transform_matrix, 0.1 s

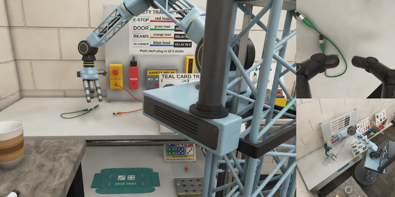R 788 179 102, -7 6 -100, -98 16 8, 22, tips 0 -24 158, 30 124 157, 0 21 160, -30 125 157. Camera -358 591 474, 77 -56 -30, -58 -81 1
matrix: -0.167 -0.983 -0.074 0.788 -0.985 0.162 0.062 0.179 -0.049 0.083 -0.995 0.102; gripper: 0.022; thumb: 0.000 -0.024 0.158; index: 0.030 0.124 0.157; middle: 0.000 0.021 0.160; ring: -0.030 0.125 0.157

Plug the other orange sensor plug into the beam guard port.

matrix: -0.184 -0.979 -0.085 0.758 -0.982 0.179 0.066 0.135 -0.049 0.095 -0.994 0.110; thumb: 0.000 -0.023 0.158; ring: -0.030 0.124 0.157
